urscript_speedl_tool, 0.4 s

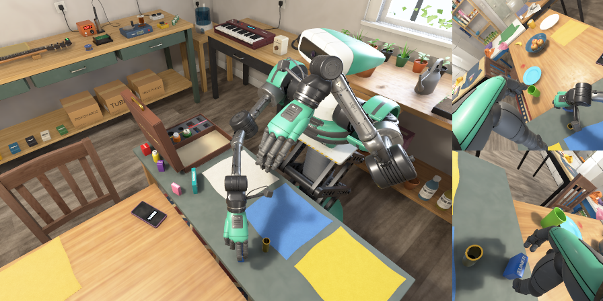R 19 859 454, 0 100 0, -1 0 -100, 60, tips 15 9 124, 24 84 125, 7 84 125, -10 40 66, -22 39 59. L 110 472 498, -1 100 0, 78 0 62, 96, tips 15 12 123, 21 -106 124, 4 -106 125, -13 -107 122, -28 -104 102. Base. Camera 1717, -3 68 73, 100 4 0

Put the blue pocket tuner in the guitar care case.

speedl(in_tool([-0.001, 0.000, 0.048, 0.00, 0.00, 0.00]), a=5) # right
rq_move(95) # right
set_thumb([0.000, 0.000, 0.000]) # right
set_index([0.000, 0.000, 0.000]) # right
set_middle([0.000, 0.000, 0.000]) # right
set_ring([0.000, 0.000, 0.000]) # right
set_little([0.000, 0.000, 0.000]) # right
speedl(in_tool([0.000, 0.000, 0.000, 0.00, 0.00, 0.00]), a=5) # left
rq_move(0) # left
set_thumb([0.000, 0.000, 0.000]) # left
set_index([0.000, 0.000, 0.000]) # left
set_middle([0.000, 0.000, 0.000]) # left
set_ring([0.000, 0.000, 0.000]) # left
set_little([0.000, 0.000, 0.000]) # left
set_base([0.000, 0.000, 0.000])
